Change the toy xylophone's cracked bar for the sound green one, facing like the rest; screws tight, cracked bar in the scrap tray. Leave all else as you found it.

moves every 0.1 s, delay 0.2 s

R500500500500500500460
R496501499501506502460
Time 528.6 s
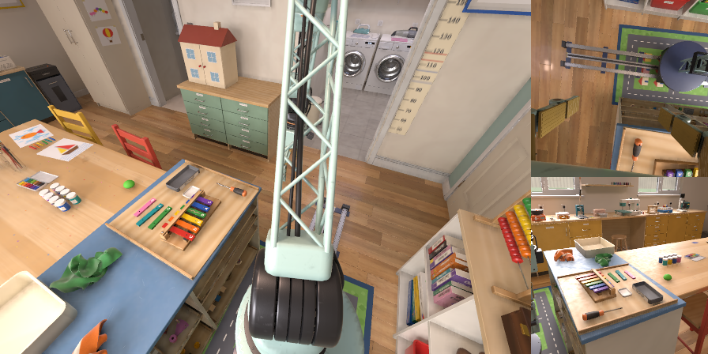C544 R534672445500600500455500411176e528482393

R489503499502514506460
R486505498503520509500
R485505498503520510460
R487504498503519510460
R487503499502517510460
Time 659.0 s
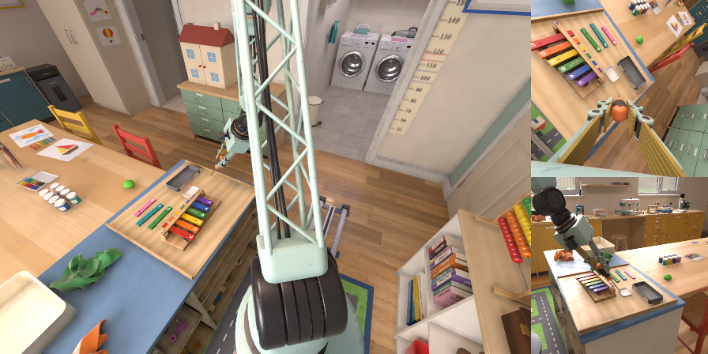C544 R454663449447580528491461592031e503482393

R521526500495514523500
R516527498497510521500
R513528496498508519500
R511527494499506518500
R510528494499504517500
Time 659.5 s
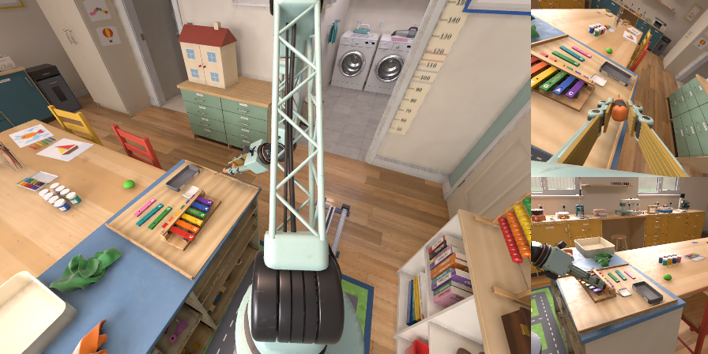C544 R463676449429560538525472592031e521504413

R509528495500503516500
R507528495500503515500
R506527496500503515500
R506528496500502515500
R506529497500502516500
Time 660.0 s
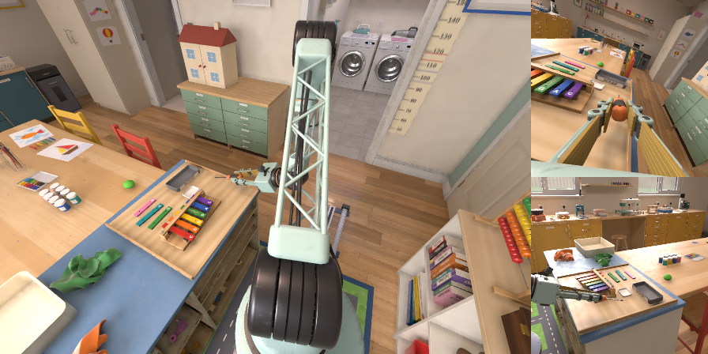C544 R469692447418536544540483590031e542545433

R505529497500502516500
R504530497499502515500
R503532498499502515500
R502532498499502513500
R501522499500502507500
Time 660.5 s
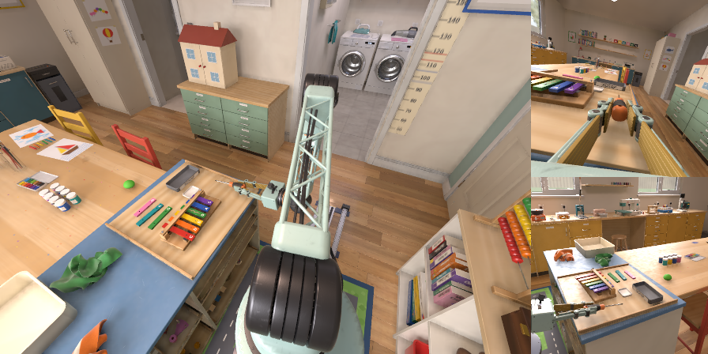C544 R471706446412514545545496589031e552577439

R500511499500501501500
R499504500
hold
hold
R500500500500500500512
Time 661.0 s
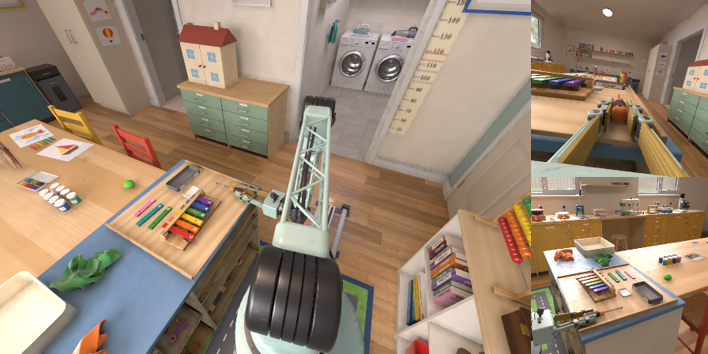C544 R472715445412506547547500588031e554596441

hold
hold
hold
hold
hold
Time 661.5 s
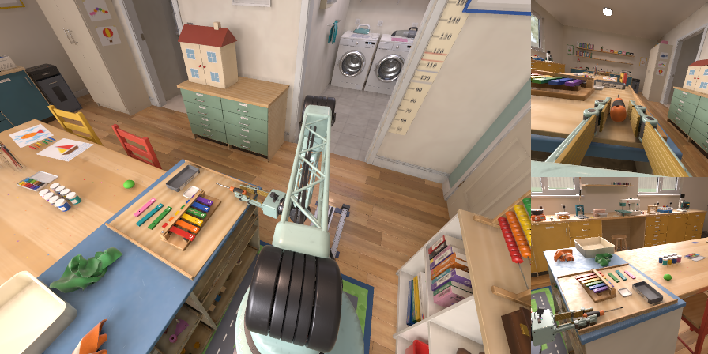C544 R472714445412506547547500588043e554596441

R500488500
R500474500
R500461500
R499455500
R498458499500496496500
R497466499500492491497
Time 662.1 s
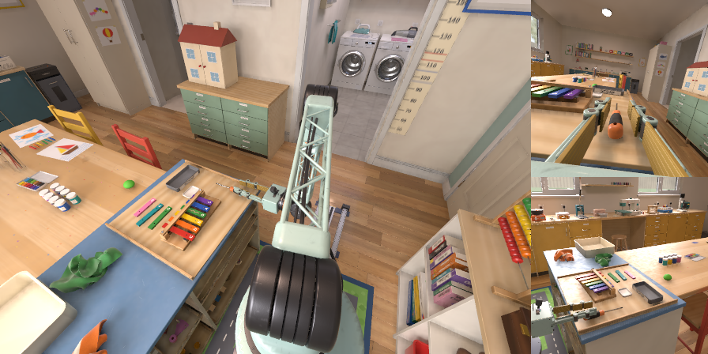C544 R471699445412507547547500588043e554580440

R494473497499489487500
R490479493499488485500
R485484490500487483500
R479490487501485481500
R473494484501484480500
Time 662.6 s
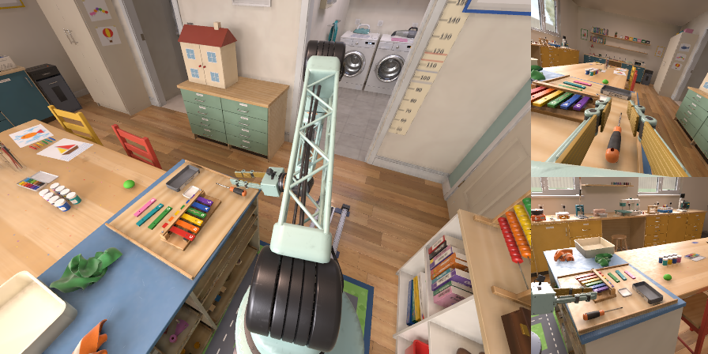C544 R468686443410526534533492594040e550551434

R470498481502483480500
R469500480502483480500
R468500480503483480500
R467500479504483480500
R468500480504483480500
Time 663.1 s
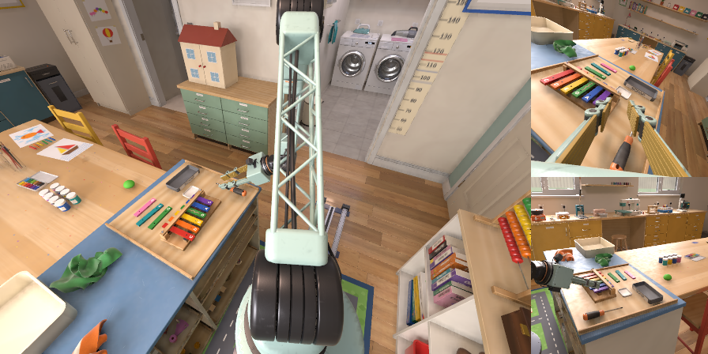C544 R453684434417555510500482598040e526522424

R468500480505482480500
R468500480505482480500
R468500480506482481500
R469500480506482482500
R470500481507483482500
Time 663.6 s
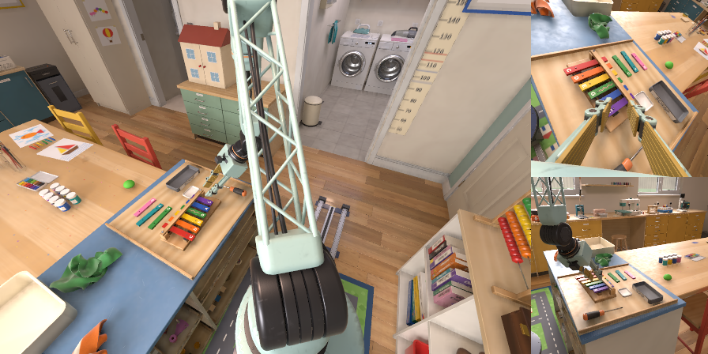C544 R434685421443582492458479588040e487499406

R471500482507483483500
R472500482506484485500
R476500485506486487500
R480501487505488489500
R483500488505489490500
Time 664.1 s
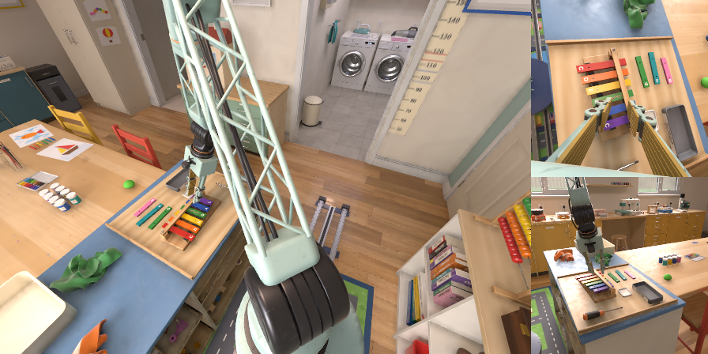C544 R420684413469595490431485570040e464492392

R483500489505490491500
R483500489504491492500
R485501490504491492500
R485501490504490492500
R485502491505491492500
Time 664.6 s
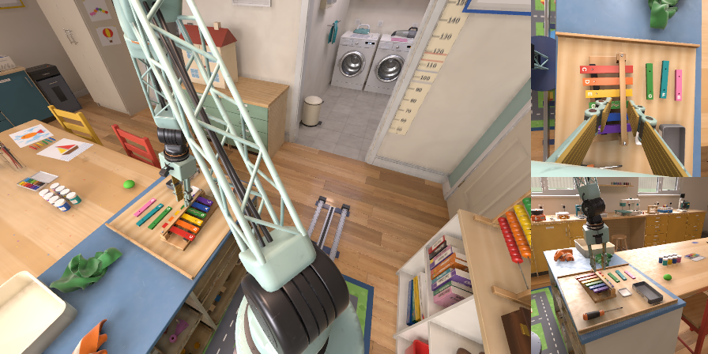C544 R410685406489599494415494553040e444490377

R488507492504493493500
R491510494503494495500
R495509497
R499505499
R501502500
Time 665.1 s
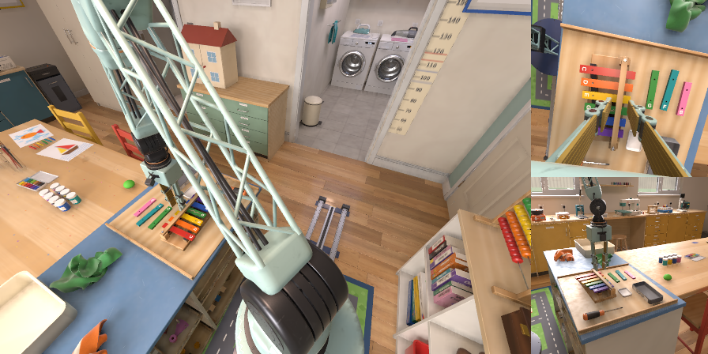C544 R404688403500600500409500541040e433493372

hold
hold
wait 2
R500520500
R500537501
R499534501500499500500
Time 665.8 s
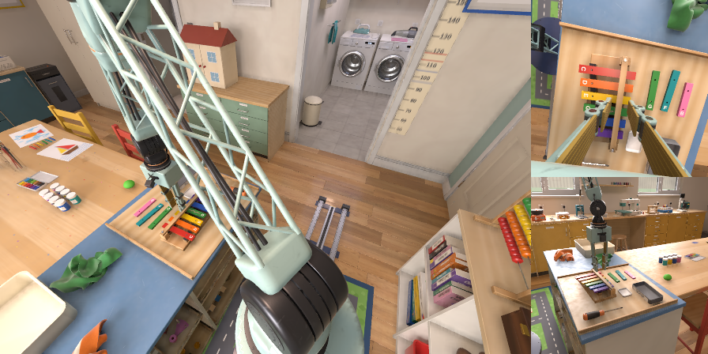C544 R404689403499600500409500541040e431496374

R500517500
R501505499
hold
hold
R500500500501500500460
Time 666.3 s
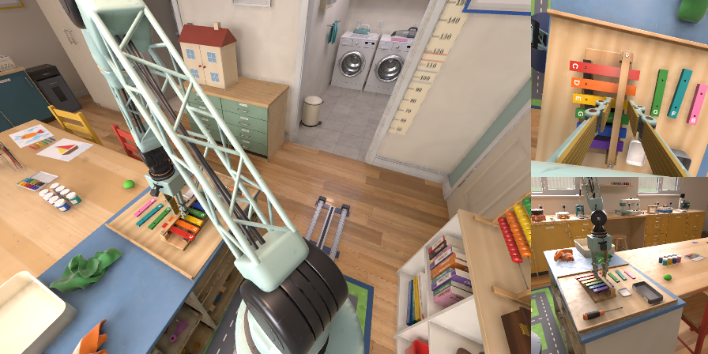C544 R404701403500600499409500540040e428503378

hold
hold
hold
hold
hold
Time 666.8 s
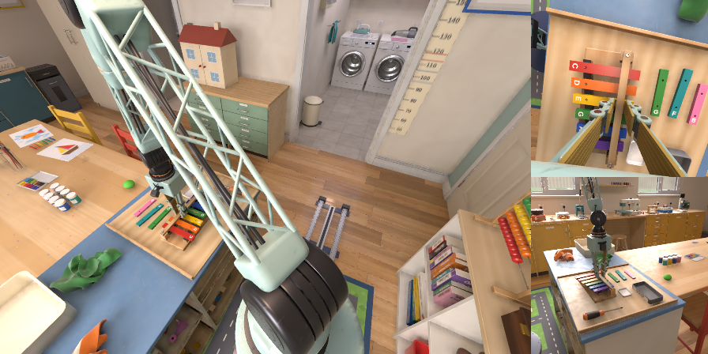C544 R404701403500600500409500541019e427503378

hold
hold
R500498500
R500495500
R500492500
R500491500
